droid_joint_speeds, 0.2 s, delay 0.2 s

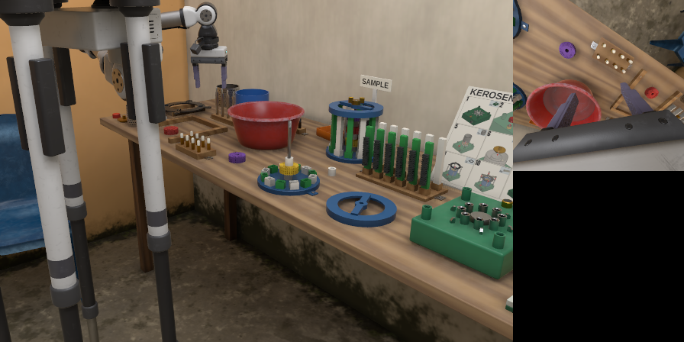R joints -73 101 73 125 76 96 102, 624 64 240, 8 3 -100, -40 92 -1, 78. Torso joints 644. Base. Camera -674 -963 558, 78 51 -35, 55 -84 0

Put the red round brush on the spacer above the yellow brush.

[-0.14, -0.07, 0.10, -0.56, 0.10, 0.10, 0.58, 0.29, 0.000, 0.000, 0.000, 0.00]
